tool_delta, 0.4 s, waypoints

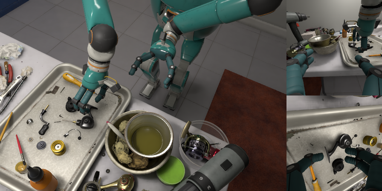R -112 597 374, -19 93 -30, -48 -36 -80, 48, tips 0 -33 130, 12 32 131, -12 32 131. L 71 536 460, -41 23 -89, -88 16 44, 108, tips 0 63 145, 12 -62 147, -12 -62 147. Camera 1375, 8 81 58, 100 -9 0

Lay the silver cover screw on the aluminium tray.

R485490439491502495513t500493509i500508510m500508510 L500500500500500500501t500500500i500500500m500500500
